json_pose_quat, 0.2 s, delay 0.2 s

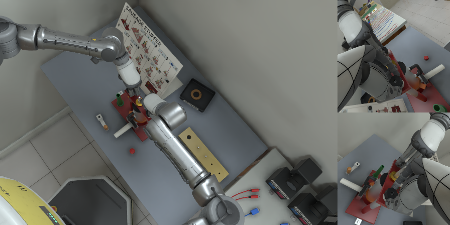R 584 14 259, -1 -1 -100, 23 97 -1, 11, tips 15 32 134, 16 70 135, 7 49 67, -11 47 60. L 606 144 258, 0 -1 -100, 22 98 -1, 20, tips 15 -31 134, 26 -69 136, 6 -67 135, -11 -46 60. Base. Camera 324 -217 1340, 27 15 -95, 65 -76 7
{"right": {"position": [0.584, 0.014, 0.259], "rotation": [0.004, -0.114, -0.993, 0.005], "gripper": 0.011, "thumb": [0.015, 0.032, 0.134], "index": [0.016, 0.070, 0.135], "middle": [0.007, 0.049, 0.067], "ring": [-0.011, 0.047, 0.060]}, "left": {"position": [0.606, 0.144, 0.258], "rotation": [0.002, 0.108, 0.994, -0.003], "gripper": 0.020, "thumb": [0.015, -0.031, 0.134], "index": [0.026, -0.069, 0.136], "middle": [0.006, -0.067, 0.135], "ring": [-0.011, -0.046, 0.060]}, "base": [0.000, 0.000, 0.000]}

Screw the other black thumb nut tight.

{"right": {"position": [0.584, 0.015, 0.259], "rotation": [0.000, -0.425, -0.905, -0.001], "gripper": 0.000, "thumb": [0.019, 0.062, 0.122], "index": [0.022, 0.039, 0.123], "middle": [0.007, 0.048, 0.068], "ring": [-0.011, 0.046, 0.061]}, "left": {"position": [0.606, 0.143, 0.258], "rotation": [-0.002, 0.427, 0.904, -0.001], "gripper": 0.005, "thumb": [0.017, -0.061, 0.123], "index": [0.023, -0.052, 0.130], "middle": [0.006, -0.053, 0.128]}}
